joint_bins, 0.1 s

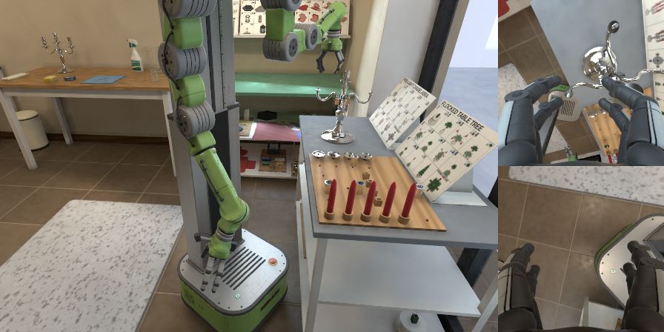R joints 2 -17 14 42 137 62 41, 170 -289 571, -20 -34 -92, -75 66 -8, 126, tips 18 -74 147, 18 74 147, -18 74 147, -18 -74 147. L joints 94 4 81 26 52 -138 150, 42 687 1061, -1 3 -100, 98 21 0, 55, tips 18 36 147, 18 -35 147, -18 -35 147, -18 36 147. Torso joints 806. Base. Camera 742 -732 1379, -57 66 -49, 76 65 -1

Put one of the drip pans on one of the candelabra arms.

128 126 130 129 128 129 127 255 128 128 128 128 128 128 128 128 128 128 128 128 127 108 135 143 131 124 125 113 128 128 128 128 128 128 128 128 128 128 128 128 127 128 128 128
